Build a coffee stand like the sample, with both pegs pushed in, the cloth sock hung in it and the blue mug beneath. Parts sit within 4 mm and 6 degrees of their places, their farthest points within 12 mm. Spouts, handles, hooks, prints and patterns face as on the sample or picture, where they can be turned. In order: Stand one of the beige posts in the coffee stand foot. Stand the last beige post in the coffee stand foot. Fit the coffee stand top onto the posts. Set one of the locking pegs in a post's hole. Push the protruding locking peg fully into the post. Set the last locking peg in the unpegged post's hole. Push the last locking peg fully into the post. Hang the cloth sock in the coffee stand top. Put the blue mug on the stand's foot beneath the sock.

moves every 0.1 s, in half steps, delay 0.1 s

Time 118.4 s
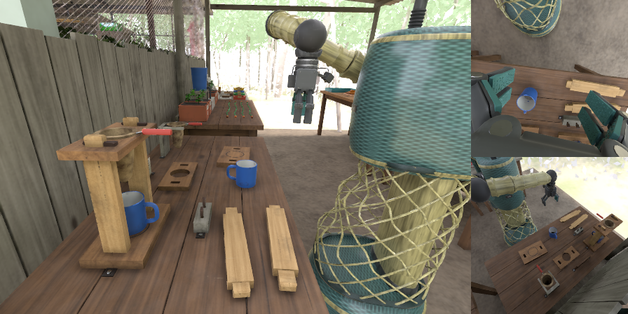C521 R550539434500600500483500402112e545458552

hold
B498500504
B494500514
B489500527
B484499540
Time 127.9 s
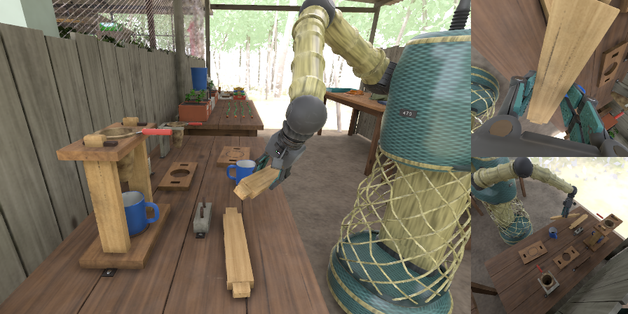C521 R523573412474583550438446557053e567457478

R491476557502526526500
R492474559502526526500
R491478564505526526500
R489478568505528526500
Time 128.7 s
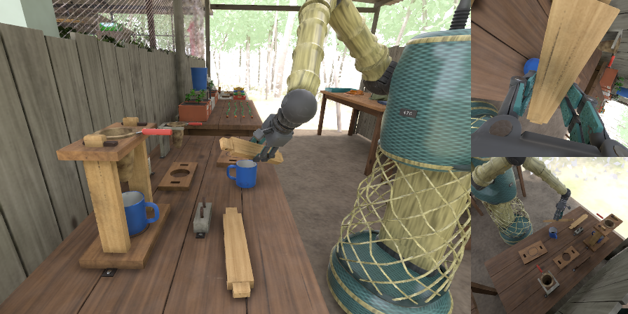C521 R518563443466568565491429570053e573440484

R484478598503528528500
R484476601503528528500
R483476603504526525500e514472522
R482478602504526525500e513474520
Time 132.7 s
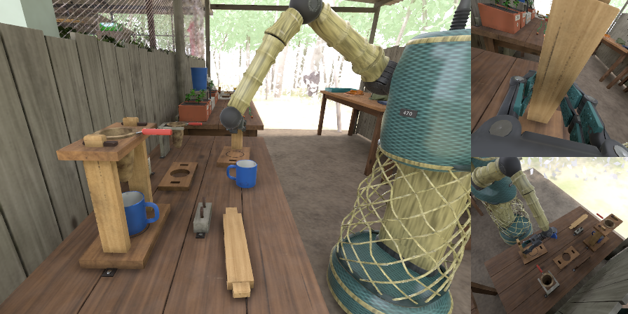C521 R501571536511538592599501487054e560450499

hold
R500516500493500500500
R500510500496500501500
R500504500
R500500500498500501522
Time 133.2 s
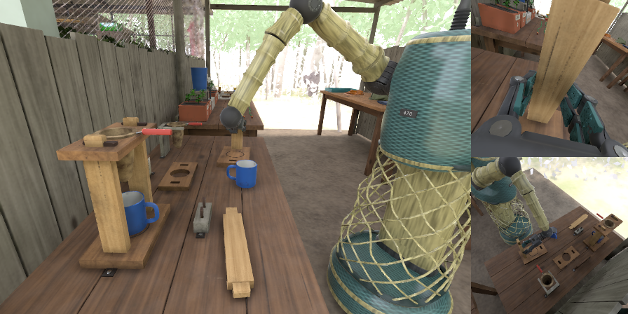C521 R501571536511538592599501487053e561450499

R500498500
hold
hold
hold
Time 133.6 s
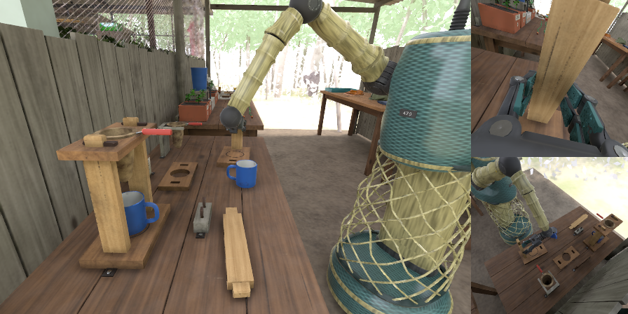C521 R501571536511538592599501487054e561449499

hold
hold
hold
R501498494
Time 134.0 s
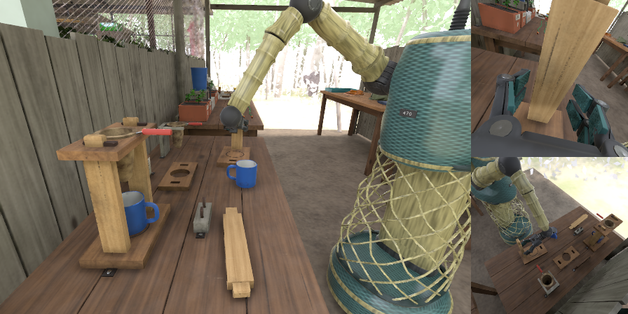C521 R501570536511539592599501487076e561449499

R498490471
R495478444
R494470419493500500500
R494472404484498499500
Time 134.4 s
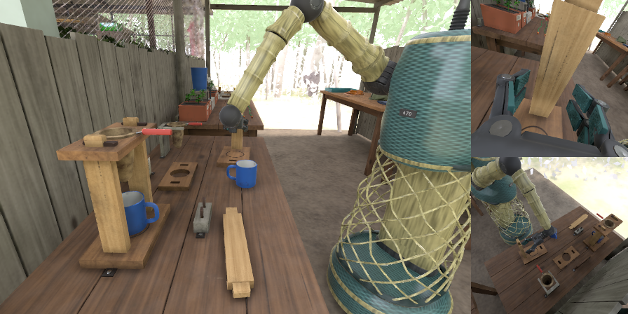C521 R500567527511539591599501488076e563447495

R495482398478498501500
R497498394473498501500
R499508390470496500500
R499510390468496501500
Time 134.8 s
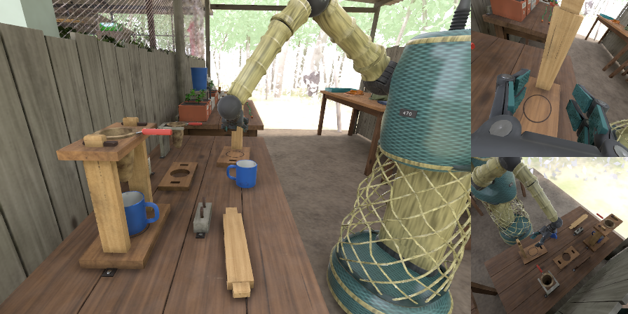C521 R500565502509557582599499490076e566444494

R500510392467496500500
R500512392467496500500
R499514390466498501500
R499514390466498501503
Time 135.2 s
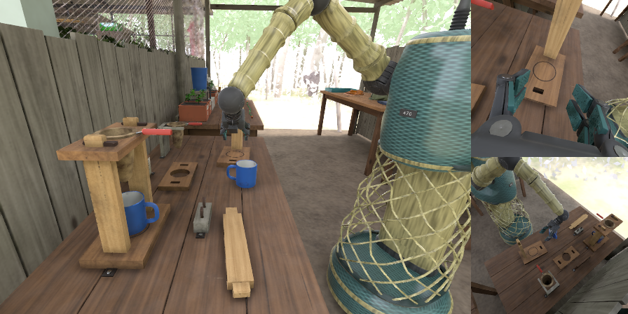C521 R500567477507575566600497493076e566444495

R500512392466496501500
R500512392466496501500
R499512390466496501500
R499514390466496501500
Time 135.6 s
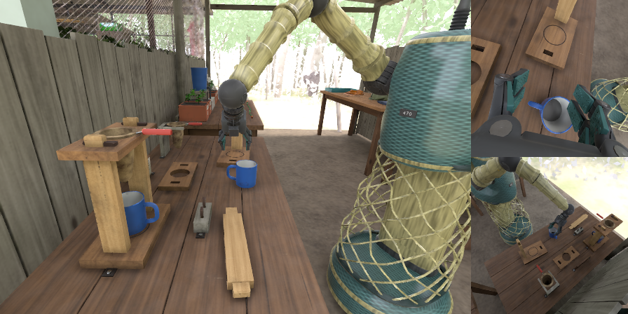C521 R500569456505587549600497496079e564446495

R502514390466496501500
R500512392466496501500
R499512390466496501500
R499512390466498501500
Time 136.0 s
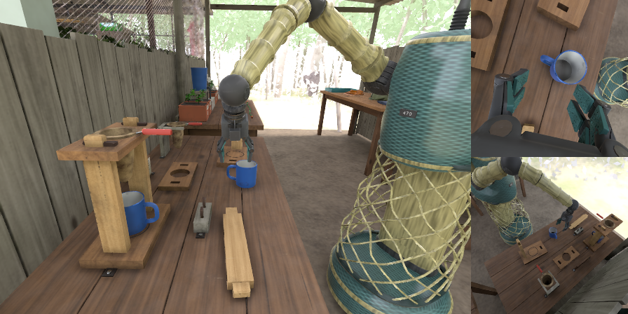C521 R500572432503596526600497501079e561451494

R501512389466498501500e487530492
R502514390466496501500e487532490
R501512389466496501500e486538491
R499512390464496499500
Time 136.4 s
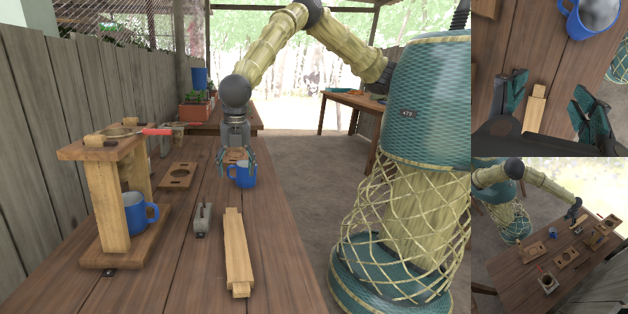C521 R500575405503600499600497504079e559459491

R499514390464496499500e472560503
R499514390466496501500e474564502
R500520392466498501500
R501524396467498503500
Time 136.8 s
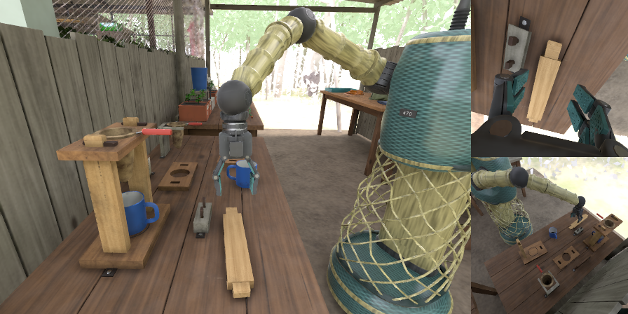C521 R500577384503598478600498508079e554472489

R501534419474498502500e481574495
R500540450483498501500e481570502
R499530478490500500500
hold
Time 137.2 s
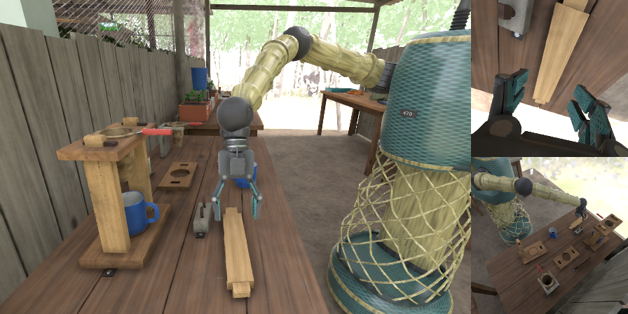C521 R500585369503593463600500509079e551485487

hold
hold
hold
hold
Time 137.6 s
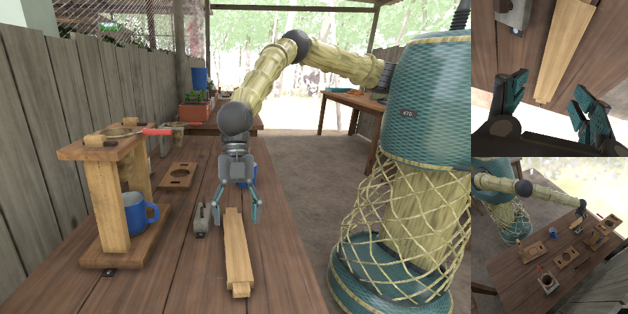C521 R500584369503593462600500509079e551485488

R500520500
R500540500
R500556503
R498554501
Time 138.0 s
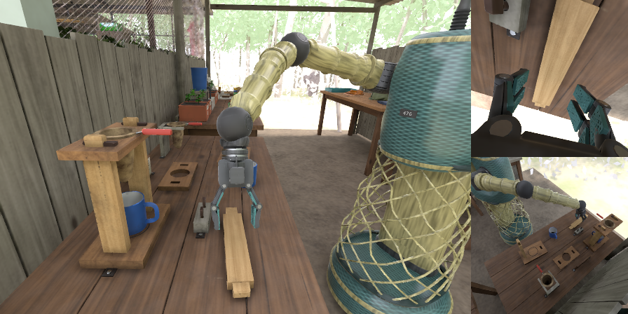C521 R500592369503593462600500509079e551489487

R501548502
R500536500
R500522500
hold
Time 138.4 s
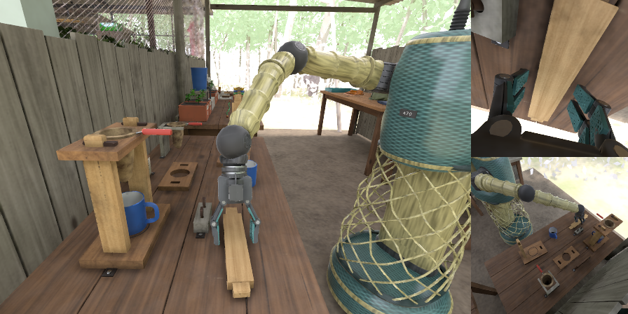C521 R500600369503593463600500509079e550495486

hold
R500498500500500500465
R500500500
hold
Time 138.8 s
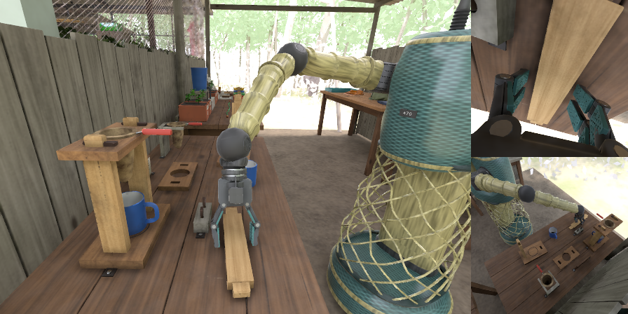C521 R500600369503593462600500509063e550495486

hold
R500496500
R500474500
R500450500
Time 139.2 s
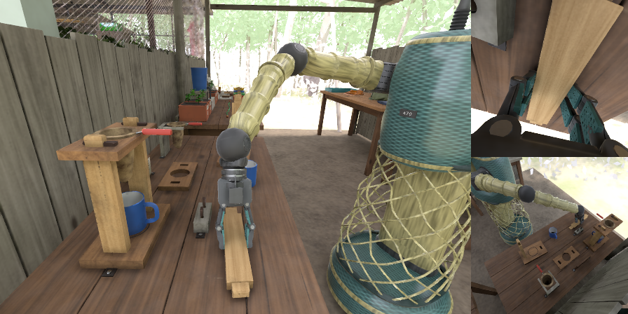C521 R500600369503593462600500509053e550494486

R501438502
R503444500
R500466500
hold
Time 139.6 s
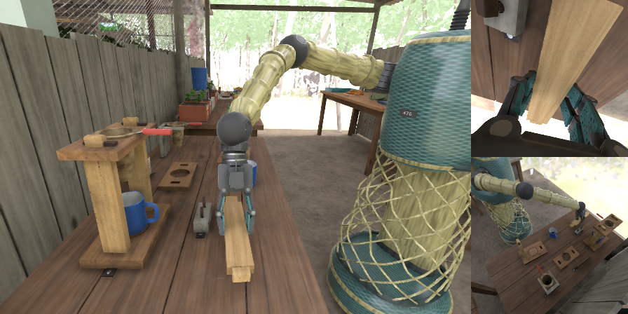C521 R500588369503593462600500509053e551487488

hold
hold
R502482526506500501500
R501466554513500500500
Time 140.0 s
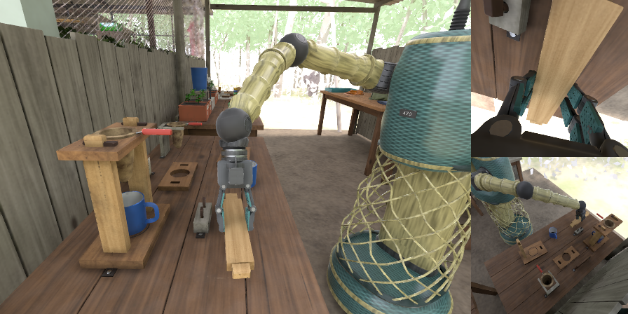C521 R500587371503593464600500509053e551485489

R498448577520502500500
R498444587529504498500
R496440591536504498500
R496440594539502498500
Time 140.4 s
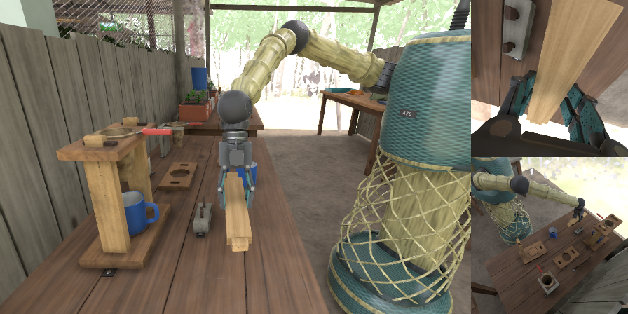C521 R500576389503598482600498506053e553470495

R494440595540502500500e526436498
R491442594540504500500e525444493
R487444592540504500500e522454493
R484446595539504498500e519462495
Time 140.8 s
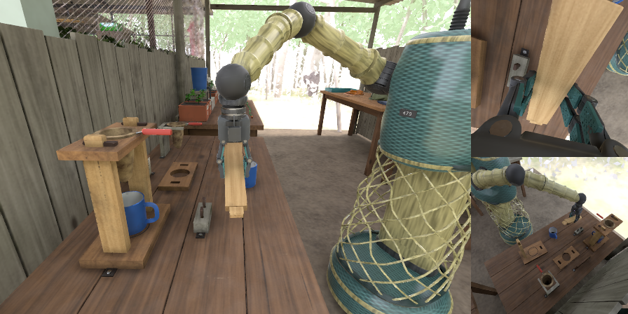C521 R498563409503599510600497503053e557458495

R478448597539504498500
R475452599540504500500
R478456600540504500500
R479460601540504500500
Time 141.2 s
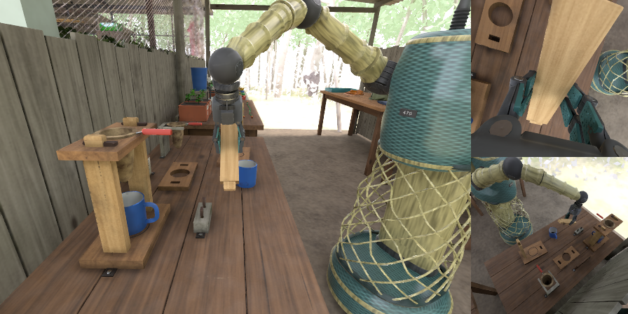C521 R493553431504593537600496499053e560452495

R483462603537504499500
R490466606537504499500
R500470608540504500500
R504474608540504500500
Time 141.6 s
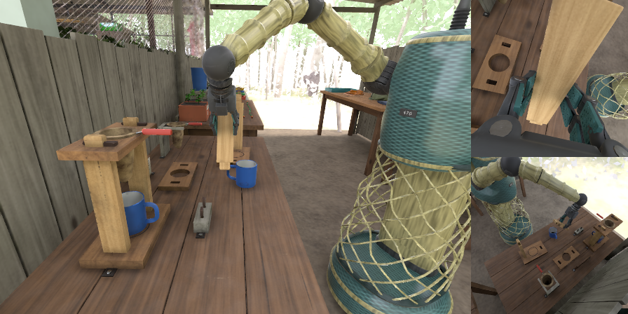C521 R491547454506580560600497495053e562448496

R508486607539504498500
R511498607539504498500
R514512608539504498500
R518526602537504499500
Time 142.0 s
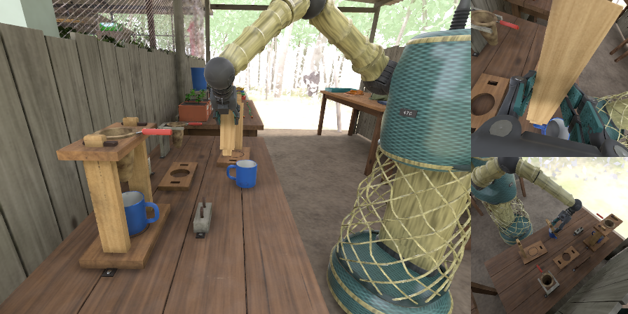C521 R492546474508563577600497491053e563446497

R521542594537504499500
R520554583534502499500e498532461
R514560558524502499500e504534446
R506552528513500500500e498534461
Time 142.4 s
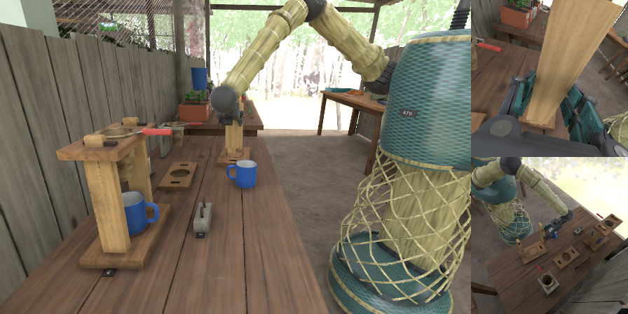C521 R496556493511542590599499489053e563452491

R503530510e495520484
hold
hold
hold
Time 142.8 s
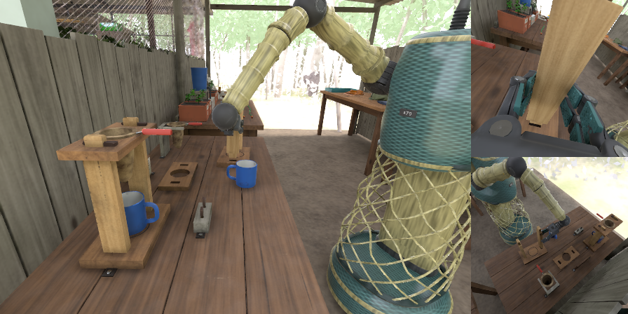C521 R497561496511539592599500489053e562454489

R502498499
hold
hold
R503498500
hold
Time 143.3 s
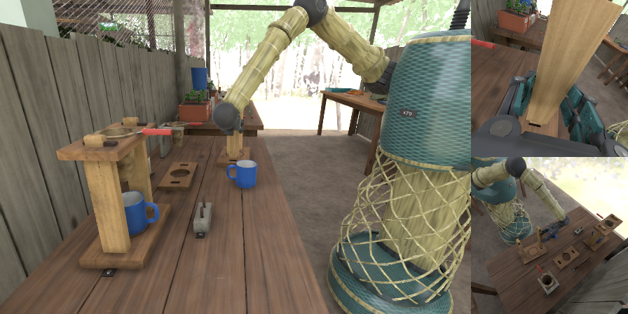C521 R497561496510539592599500489053e562454489

hold
hold
R499508498503502500500
R497518500
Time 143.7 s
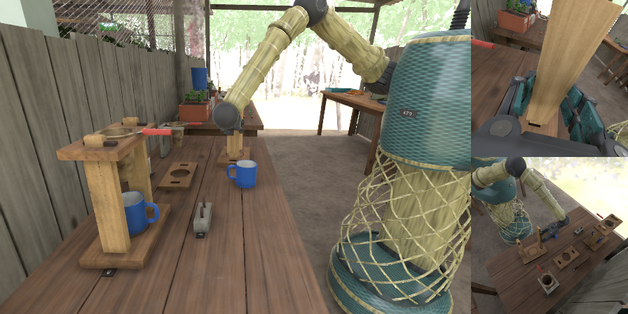C521 R497563496511538592599500488053e562455489

R498520501
R500518500
R502516499
R502520499
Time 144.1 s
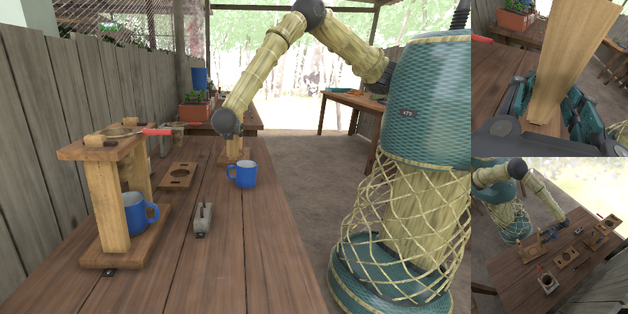C521 R497566496511538592599500488053e560458488

R500526500
R500534500497498500500
R500538503
R500534503493500500500
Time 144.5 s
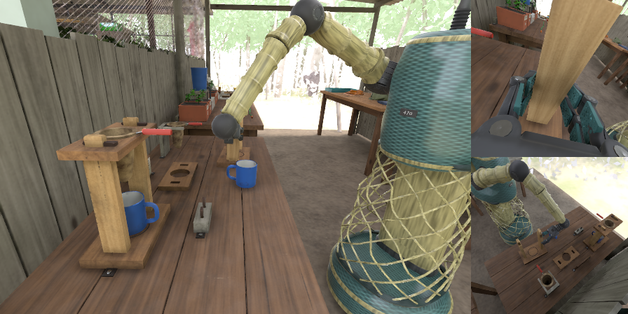C521 R497571496511537592599500488054e559462487

R500522500
hold
hold
R500516500496500501500
R500510500497500500500
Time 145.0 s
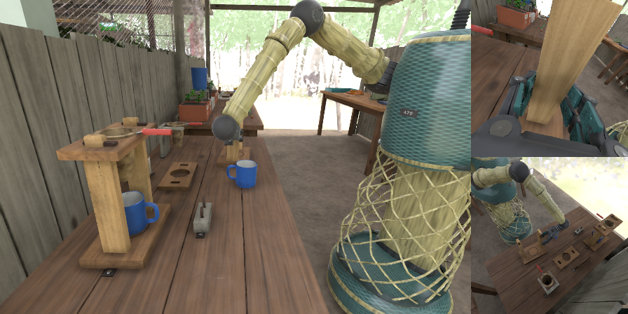C521 R497571496511537592599500488053e559462487

R500504500498500501500
R500500500500500500522
R500498500
hold
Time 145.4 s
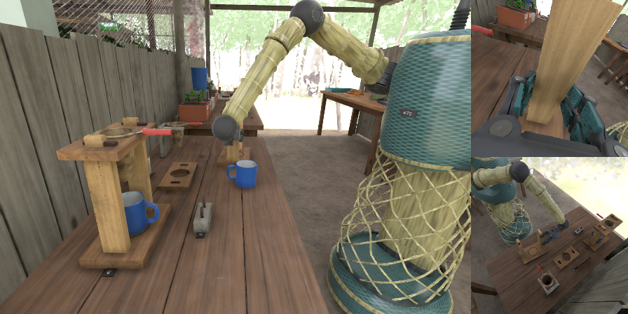C521 R496571496511537592599500488076e559462487

hold
R500498497
R497490472
R492478446498500501500
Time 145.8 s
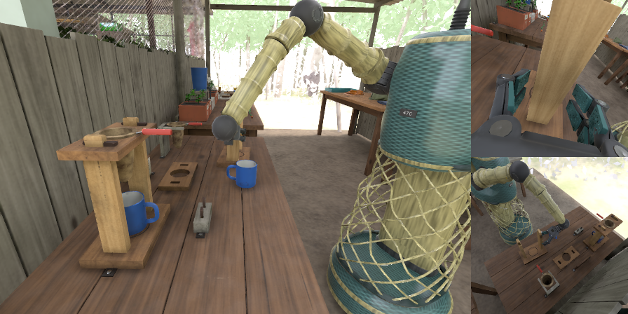C521 R496570495511537592599500488076e560462486

R483472435488500501500
R474472439476498501497
R468484459467498503500
R465498474462498503493
